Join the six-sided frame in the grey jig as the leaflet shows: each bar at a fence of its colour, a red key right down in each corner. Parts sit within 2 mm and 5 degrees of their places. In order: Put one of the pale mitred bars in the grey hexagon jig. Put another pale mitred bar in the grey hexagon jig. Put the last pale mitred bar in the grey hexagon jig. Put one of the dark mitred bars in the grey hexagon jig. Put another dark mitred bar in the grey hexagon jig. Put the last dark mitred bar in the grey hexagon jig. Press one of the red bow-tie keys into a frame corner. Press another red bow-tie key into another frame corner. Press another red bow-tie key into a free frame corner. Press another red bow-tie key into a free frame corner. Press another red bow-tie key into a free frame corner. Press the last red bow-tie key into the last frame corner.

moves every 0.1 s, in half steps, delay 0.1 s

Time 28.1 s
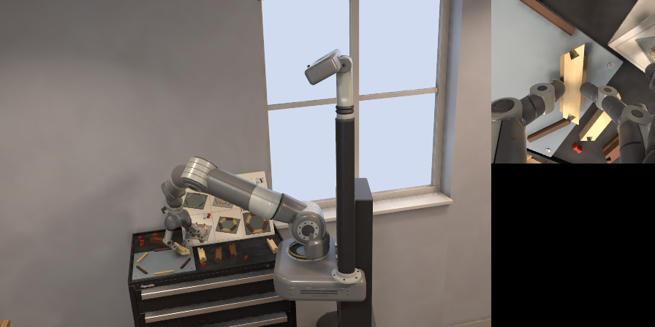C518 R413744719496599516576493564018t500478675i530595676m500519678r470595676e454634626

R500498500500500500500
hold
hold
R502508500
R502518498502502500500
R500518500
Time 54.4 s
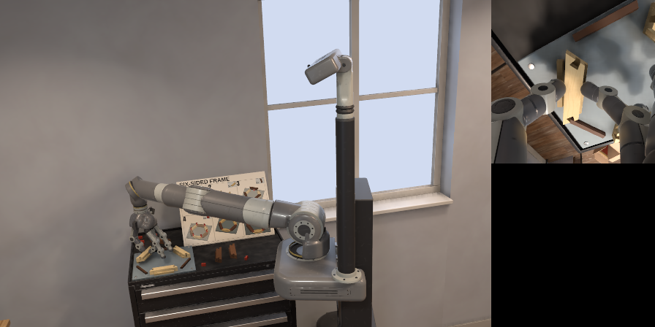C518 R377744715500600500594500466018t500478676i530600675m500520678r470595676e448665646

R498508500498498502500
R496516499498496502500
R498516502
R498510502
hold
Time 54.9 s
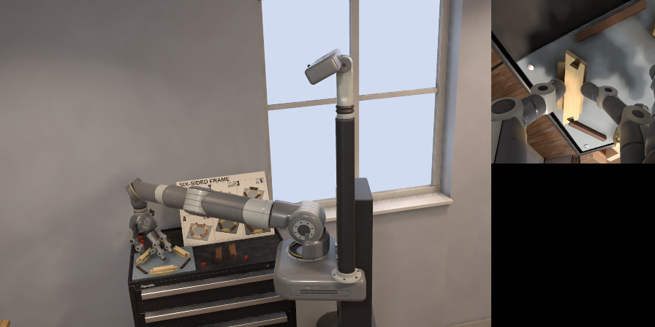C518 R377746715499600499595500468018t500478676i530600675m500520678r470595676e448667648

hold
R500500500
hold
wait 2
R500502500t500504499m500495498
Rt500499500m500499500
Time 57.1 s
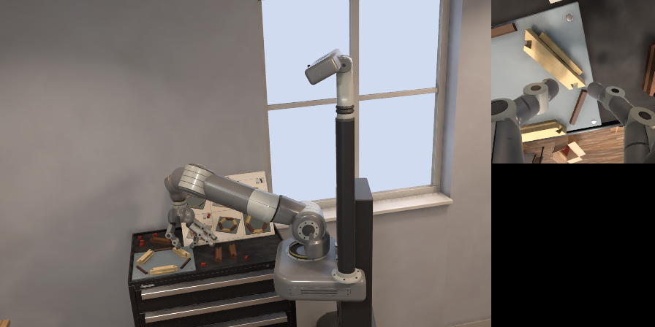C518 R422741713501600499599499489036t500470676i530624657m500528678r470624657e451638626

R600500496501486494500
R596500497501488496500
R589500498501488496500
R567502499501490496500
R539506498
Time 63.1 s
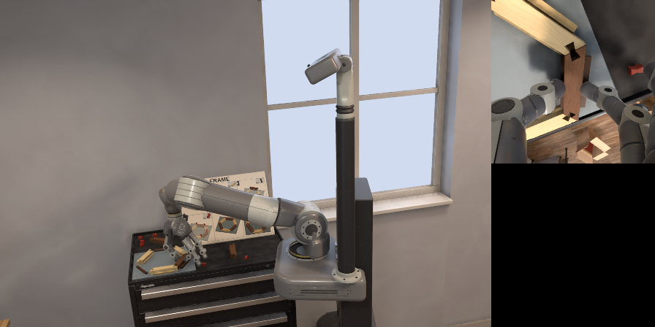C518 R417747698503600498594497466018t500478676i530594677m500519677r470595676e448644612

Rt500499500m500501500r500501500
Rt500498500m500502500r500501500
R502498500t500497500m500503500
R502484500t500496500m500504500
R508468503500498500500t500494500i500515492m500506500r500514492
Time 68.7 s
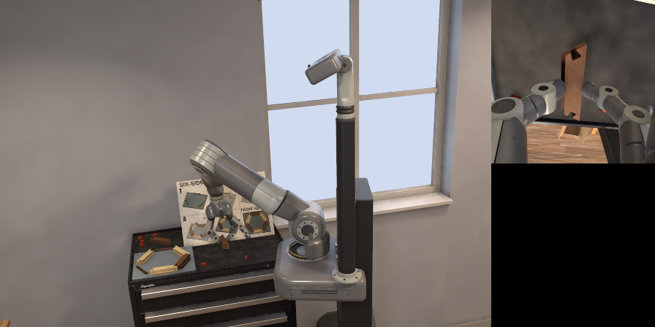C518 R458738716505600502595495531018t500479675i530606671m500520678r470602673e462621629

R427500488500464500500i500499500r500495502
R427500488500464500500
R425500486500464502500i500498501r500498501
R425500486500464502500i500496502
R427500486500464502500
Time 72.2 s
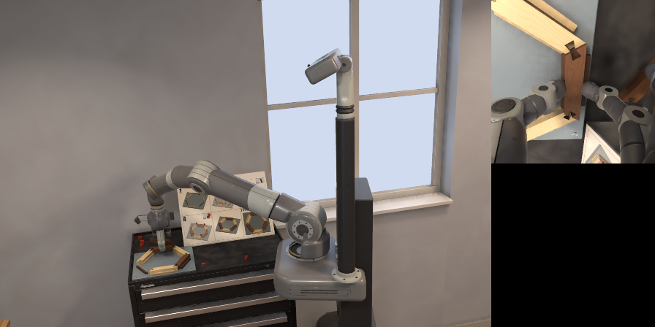C518 R393747726498600507483493598018t500479675i530596676m500520678r470595676e455645650

hold
hold
hold
R500502500t500504499m500494498
R500504500t500499500m500499500
Rt500498500m500501500
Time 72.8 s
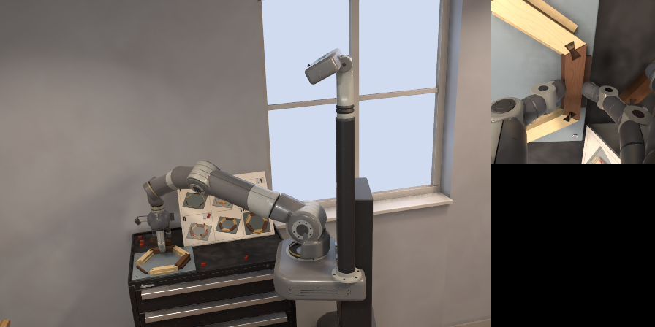C518 R393747726498600507483493598019t500479676i530596676m500521678r470595676e455646650

R500498500t500497500m500503500
R500486502t500497500m500504500
R499470506500504500500t500493500i500508496m500507500r500508496
R497466520499512506500i500517491r500516491
R494474538496520512500i500517490r500517490
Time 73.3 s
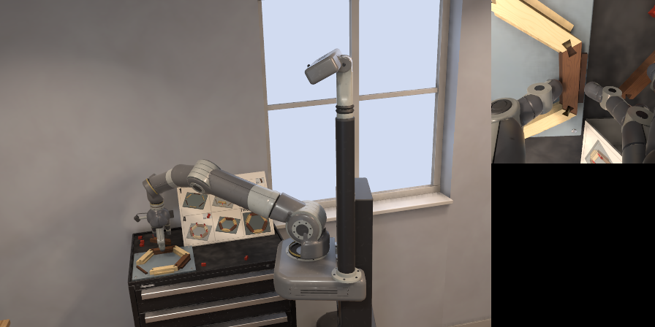C518 R392743727497600507485493599030t500473676i530600674m500526678r470599674e455645650

R492486549496526514500i500516489r500516490
R491496553498528514500i500513490r500512491
R491500553497530516500i500510492r500510492
R489500553499530518500i500506495r500508494
R491500553501528516500
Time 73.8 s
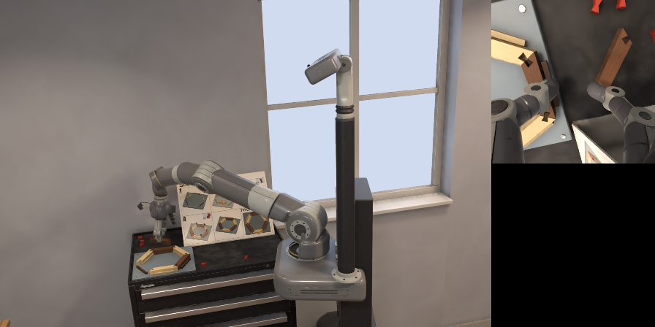C518 R389741740486599506512496599036t500470676i530622659m500529678r470621660e458648660

R490500551501528516500
R490500547501526516500i500501499
R491502543502524514500
R495504532502518511500
R495508517503510507500
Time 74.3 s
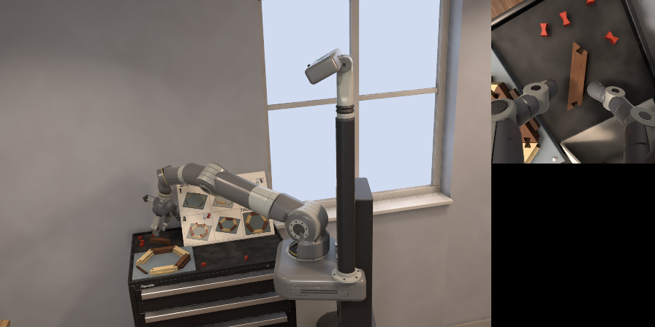C518 R387741754475596511536498593036t500470676i530624657m500529678r470624657e461653667

hold
R500502502
hold
hold
R500512500
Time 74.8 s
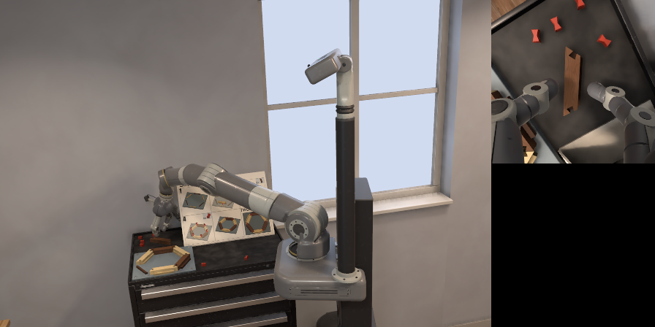C518 R386742755474596513539498592036t500470676i530624657m500529678r470624657e461654668

R500524500e494516497
R500532500
R498534498
R500528498
R500518500
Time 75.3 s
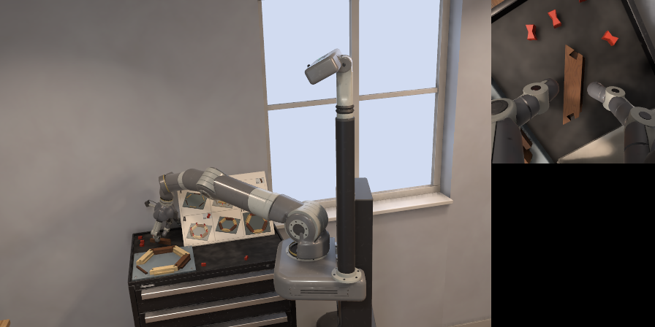C518 R386749755474596513539498592036t500470676i530624657m500529678r470624657e460658668

R500506500
hold
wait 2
Rt500504500m500496500
R500500500t500505500m500495500
Rt500505500m500495500
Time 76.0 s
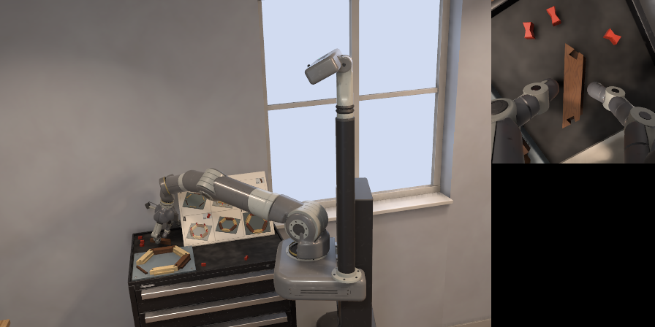C518 R386751755474596513539498592035t500470676i530624657m500528678r470624657e460659668

Rt500505500m500495500
Rt500505500m500495500
Rt500505500m500495500
Rt500505500m500495500
Rt500502499m500497499
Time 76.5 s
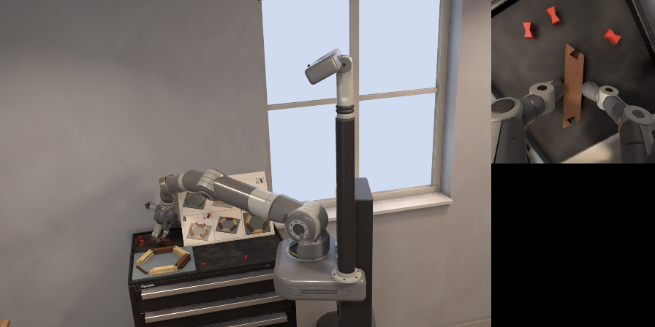C518 R386751755474596513539498592020t500478676i530624657m500521679r470624657e460659668

Rt500504498i500496504m500493497r500498502
Rt500507497i500493506m500488495r500493506
R500496500i500493506r500490508
R500480500t500508497i500492506r500491507
R501462496i500492506r500492506
R498446477500504500500i500492506r500492505
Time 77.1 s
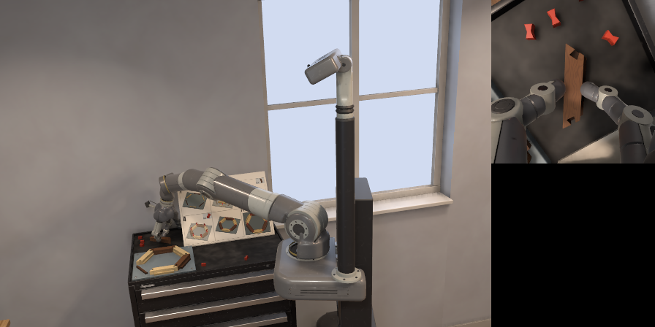C518 R386748755474596513539498592018t500478676i530616664m500520678r470614666e460658668

R495440453500510500500i500492505r500492505
R490458421500516500500i500492505r500493504
R490484401500520498500i500493504r500492504
R487500393500522498500i500493504r500493504
R489500391500522498500i500494503r500493503
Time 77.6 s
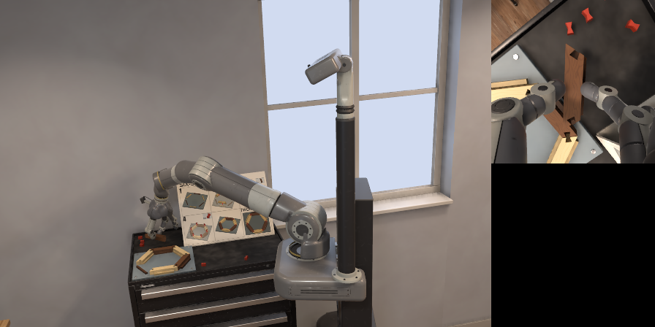C518 R384738737475595517551498586018t500478675i530604672m500520678r470602673e457642651

R489500391498522498500i500495502r500494503e482476398
R489500393498522498500
R487502393500522498500i500496502r500497501
R488500395500522498500
R490500397500522498500
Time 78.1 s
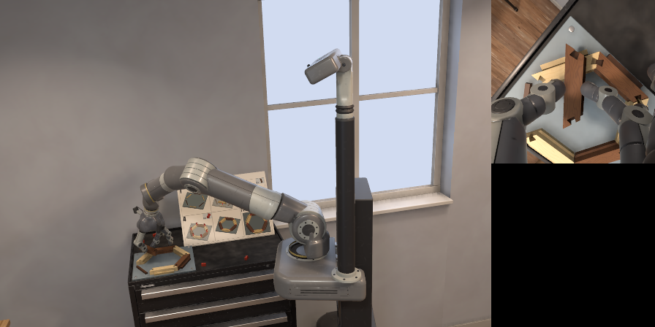C518 R381738707479595521568498573018t500478675i530597675m500520678r470595676e453634624

R490504409500518498500
R493514440500512498500
R497522471
R499518492498502500500
hold
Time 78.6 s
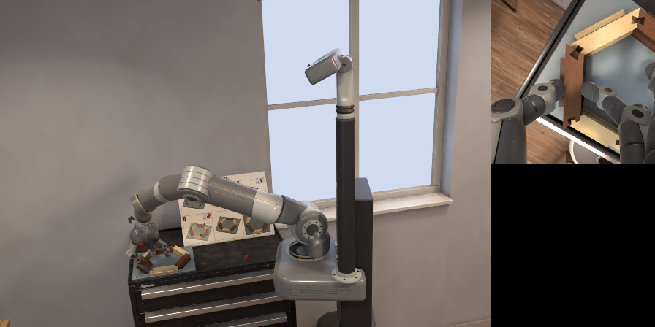C518 R380741690482595524576498565018t500478675i530595676m500520678r470594676e453635606

R500500500
hold
R500502500
R500512500500500498500
R500520500
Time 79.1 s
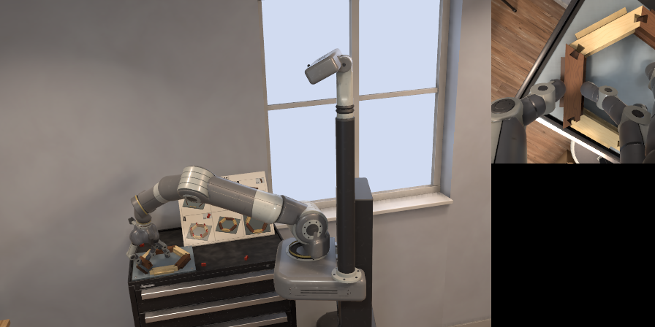C518 R380742690483596524577498564018t500478675i530595676m500520678r470594676e452635606

R500520502500500498500
R502514502
R502512502
R502510500
R500506500
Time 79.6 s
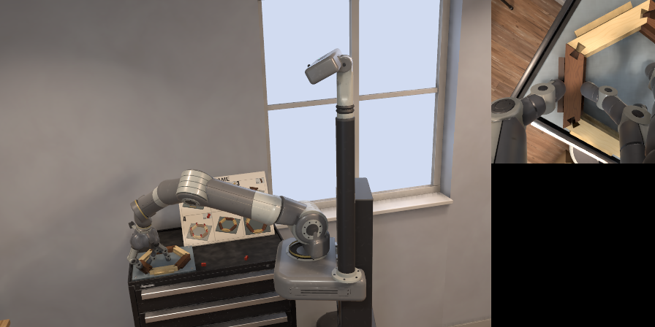C518 R380747690484596524577497564018t500478675i530595676m500520678r470594676e451638607

hold
R500500498
hold
Rt500505498m500491497
R500502500t500502499m500497499
Rt500499500m500501500
Rt500498500m500502500
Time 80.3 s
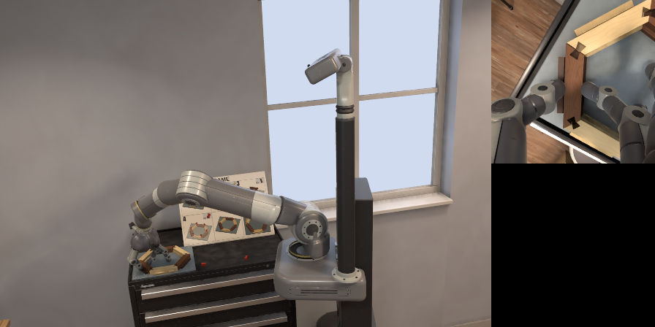C518 R380747690484596524577497564019t500478675i530595676m500520678r470594676e451639607

R500498500t500497500m500503500
R502482500t500495500m500504500
R510466502500498500500t500495500i500514492m500504500r500514493
R536466504496486497500i500520488m500503500r500517491
R566476506493474493500i500520487m500502500r500521488
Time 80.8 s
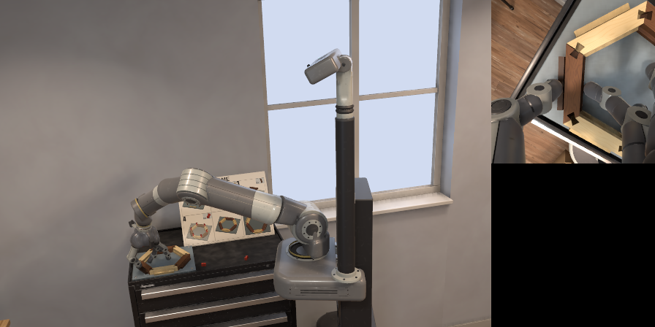C518 R381744690484596524576497565028t500473676i530598675m500525678r470597675e452636607

R584488509491470491500i500515489r500518488
R586496508491468491500t500499500i500511492r500512490
R586498508492466489500r500506494e533454536
R588500508492466489500i500504497r500505496e531460533
R588500508492466489500r500505496
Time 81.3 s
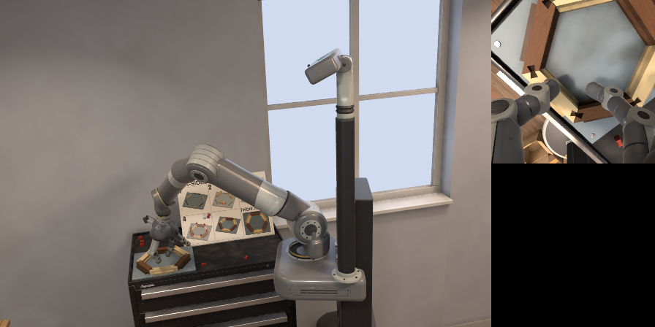C518 R402741692486598513554497584032t500471676i530623658m500527678r470619662e461620615

R588500508494466487500
R588500508494468485500r500503497
R586500506496468487500
R584498507496468487500
R576500506496472487500r500501499
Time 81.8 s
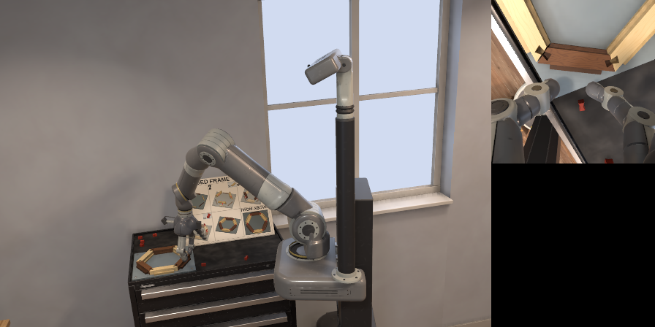C518 R427741694494600505524497597033t500471676i530624657m500527678r470624658e470610624

R552508504498480489500
R528514502499488494500
R512510502
hold
R500500500
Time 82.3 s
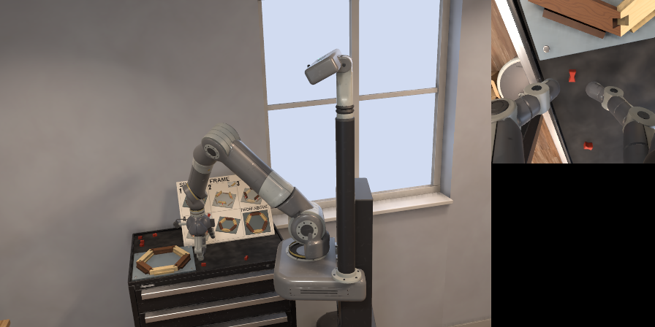C518 R439743695500600503507497600033t500471676i530624657m500527678r470624657e474608627

hold
R500502500t500504500m500496500
R500512500m500495500
R502524500t500504500m500495500
R500532500t500504500m500495500
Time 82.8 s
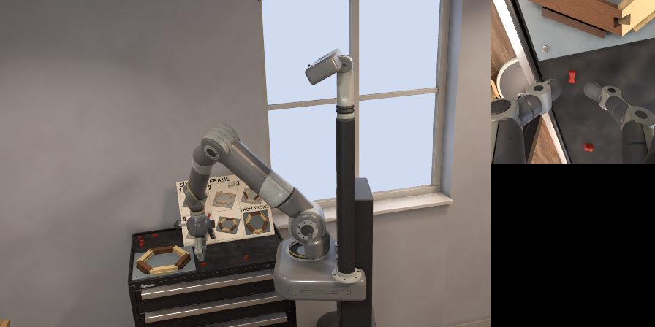C518 R439744695500600503507497600026t500474676i530624657m500523678r470624657e473608628

R500534500t500504500m500496500
R500526500t500501500m500499500
R500516500t500503499i500499501m500494498r500498502
R502508500t500502500i500500499m500499500r500501500
Ri500499500m500497499r500499500
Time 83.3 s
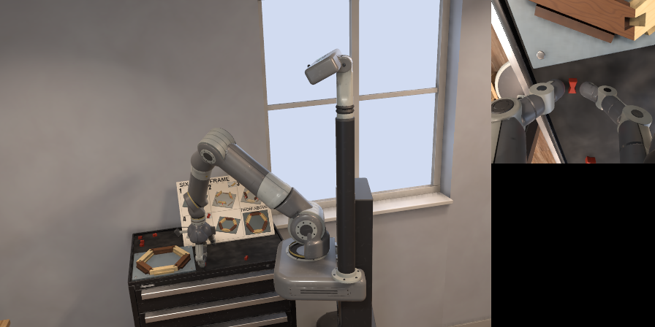C518 R439751695500600502507497600017t500478675i530624658m500517677r470624658e470612630

R500500500t500504499i500498502m500494498r500497503
Rt500501501i500504497m500501501r500500499
Rt500503500m500499501
Rt500503501m500499502
Rt500504500m500496500
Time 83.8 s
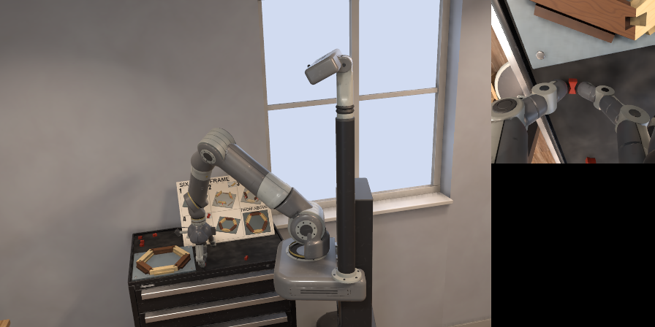C518 R440752695500600503507497600012t500481676i530622659m500516678r470620661e470612630

Rt500504500m500495500
Rt500505500m500495500
Rt500505500m500495500
Rt500501500m500498499
Rt500503498i500500499m500494497r500504497
Rt500506497i500496503m500489495r500499500
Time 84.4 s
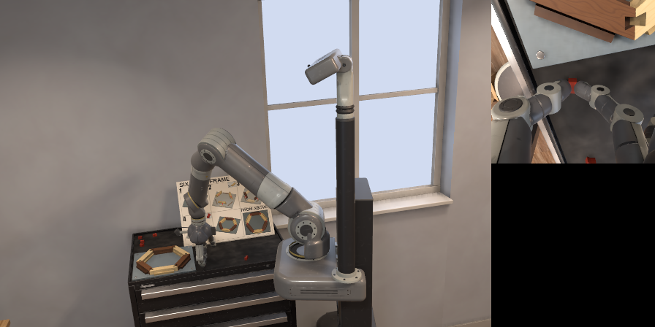C518 R440751695500600503507497600003t500485676i530622659m500511679r470619662e470612630

Ri500493506m500489495r500495504
R500498500t500507497i500493505m500488495r500492506
R500482500i500495504r500492506
R498462500i500496503r500492506
R485444495500502500500t500507497i500494504r500492505
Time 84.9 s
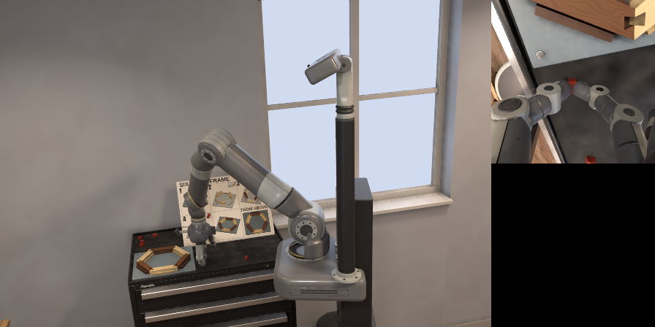C518 R439750695500600503507497600001t500486676i530612668m500510678r470613666e470611630

R465436488500506500500i500497502r500493504
R436456482500510498500
R409482475500514498500i500498501r500495503
R399500472500516498500r500494503
R397502471500516500500
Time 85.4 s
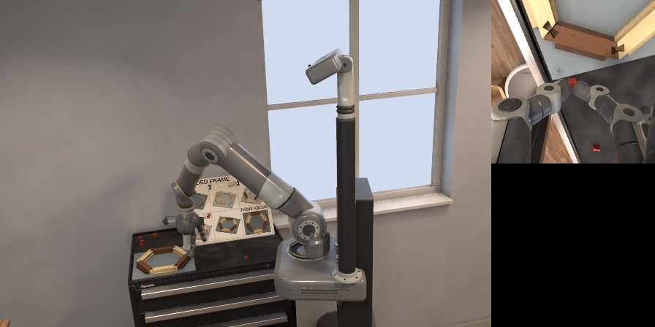C518 R426738691501600503515497599001t500486675i530607671m500510678r470604672e470611622

R401500472500516502500i500497501
R403500472500516502500i500497502r500497501
R407502475500514502500i500496502r500497501
R415504476500512502500i500496502r500497501e465550488
R444512485500510502500i500498501
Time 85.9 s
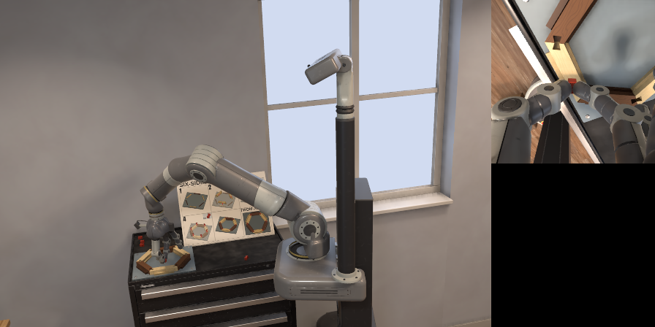C518 R399738683502600503530497595001t500486675i530603673m500510678r470596676e459624618

R473520494i500498501
R492514499
hold
hold
R493504503
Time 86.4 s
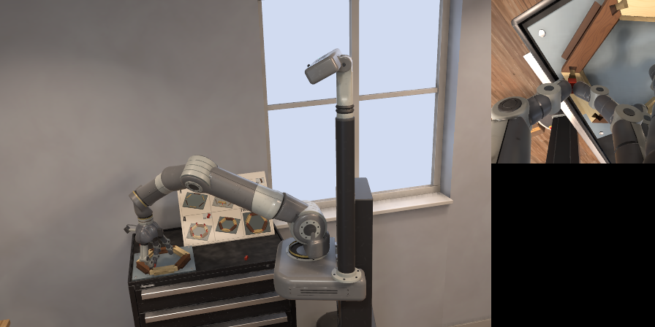C518 R391741681501600503534497594001t500486675i530599675m500510678r470595676e455630617

R485510508
R487514508
R491512505502500502500
R498508502
R500508500
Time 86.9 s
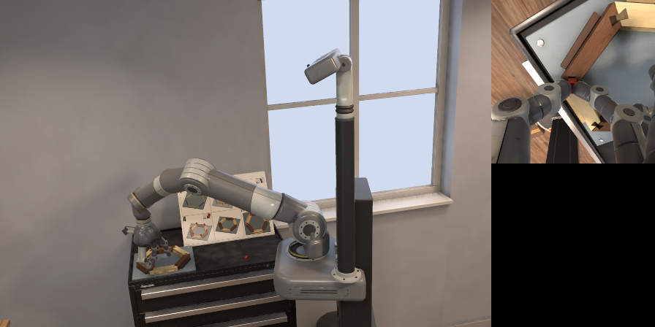C518 R388744682501600503534497594001t500486675i530599675m500510678r470595676e453633618

hold
Ri500499500m500491496
Rt500504499i500501499m500494498r500504498
Ri500504497r500508496
Rt500503499i500504498m500495498r500506497
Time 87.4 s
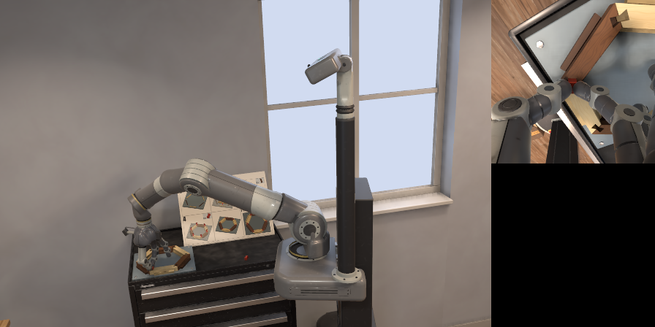C518 R388744682500600503534497594001t500486675i530598675m500510678r470595676e453634618

Rt500501499i500500501m500498499r500499501
R500504500t500499500i500497502m500500499r500494503
R500502500t500498500m500502500
R500498498t500496500m500503499
R499488496t500495500m500504499
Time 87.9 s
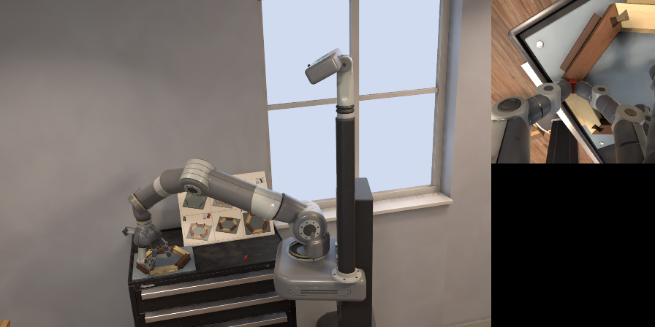C518 R388744682500600503534497594004t500485675i530599675m500512678r470596676e453634618

R497478493t500494500i500513492m500505500r500514492
R495484481t500497501i500516490r500520489
R490498472i500516490m500503501r500520488
R491510478i500514489r500516489
R497514493i500511491r500510492
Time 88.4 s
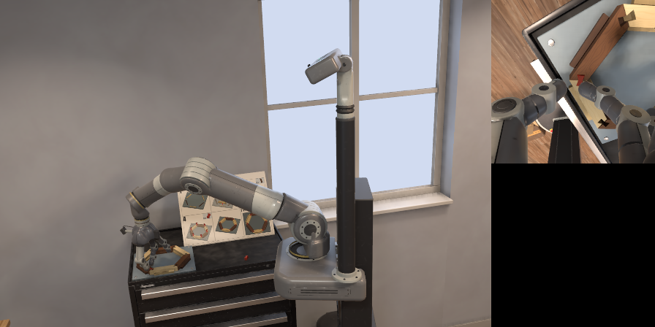C518 R387742678500600503534497594015t500480676i530613666m500517678r470613666e454632616

R500512500r500507494
R502508500i500505497
R500506498r500504496
hold
hold
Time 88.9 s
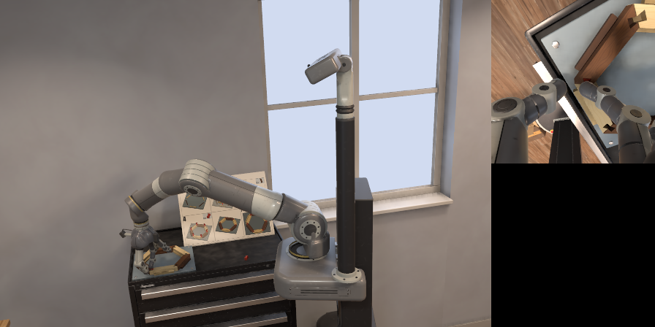C518 R386744677500600504534497594015t500480676i530624657m500518678r470622660e453633615

R500498500r500504496
R502492500
R510484502498504500500
R521478505500510500500
R541484511500520500500
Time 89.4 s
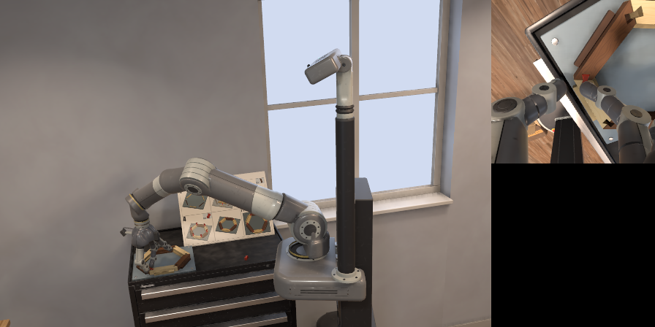C518 R388742678500600503536497593016t500480676i530624657m500518678r470622660e454632615

R563494514500528500500
R574500520500534500500
R578500521498536498500
R576500520498536498500
R576500520500536498500
